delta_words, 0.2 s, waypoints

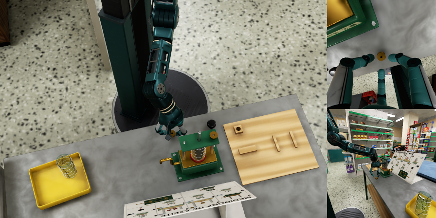R -28 1616 797, 0 100 1, -80 -1 60, 41, tips 0 -29 152, 25 14 152, -25 15 152. Base. Camera 1668, -3 88 48, 100 4 0

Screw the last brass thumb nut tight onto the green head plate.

R right 0 tipaway 0i500500500m500500500 B500500500
